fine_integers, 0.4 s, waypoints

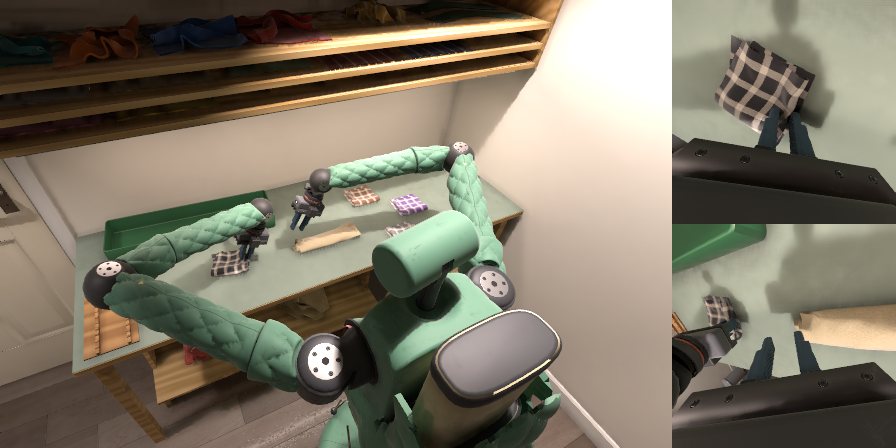R 681 61 101, 0 46 -89, -1 -89 -46, 29. L 685 269 31, 1 37 -93, -1 -93 -37, 16. Base. Camera -263 420 1045, 64 -36 -68, -45 -89 4
68077,6057,10115,-26585,167,-24,2891,68517,26893,3074,-27597,183,-76,1574,0,0,0

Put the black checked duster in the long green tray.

68081,6070,10114,-26581,166,-27,2891,68773,26438,5602,-28715,169,-97,2174,1,-1,0
